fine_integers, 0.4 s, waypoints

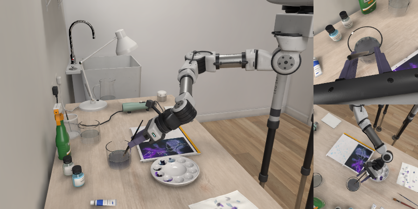R 877 49 113, 75 -34 -57, -41 -91 1, 36. Camera 999 899 575, -23 -91 -35, -97 24 -1
87677,4917,11266,25676,-5386,13347,3630

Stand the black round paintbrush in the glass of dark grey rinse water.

87349,5054,11516,25679,-5376,13347,4535
